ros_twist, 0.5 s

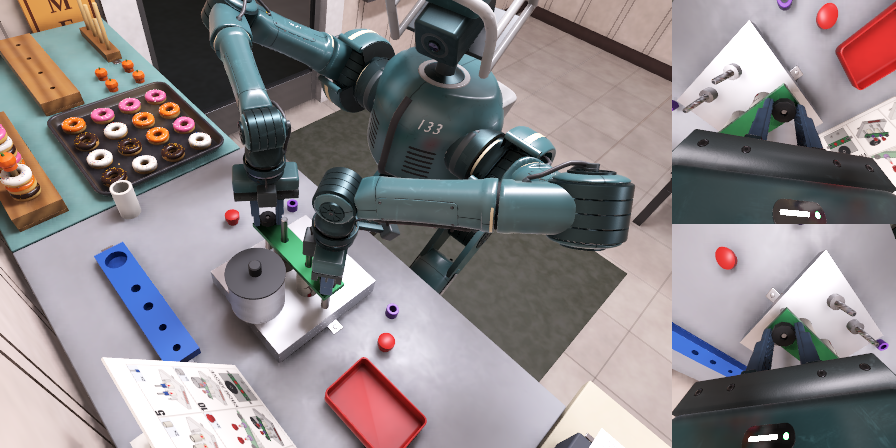R 422 -39 132, 0 0 -100, -85 52 0, 30. L 418 137 133, 0 0 -100, 75 66 0, 31. Base. Camera 716 426 771, -46 -45 -76, -76 64 8

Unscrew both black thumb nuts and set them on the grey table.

right_twist: {linear: {x: 0.000, y: -0.001, z: 0.002}, angular: {x: 0.00, y: 0.00, z: 2.08}}
right_gripper: {position: 0.021}
left_twist: {linear: {x: 0.000, y: 0.001, z: 0.003}, angular: {x: -0.01, y: -0.01, z: 2.09}}
left_gripper: {position: 0.021}
cmd_vel: {linear: {x: 0.000, y: 0.000}, angular: {z: 0.000}}
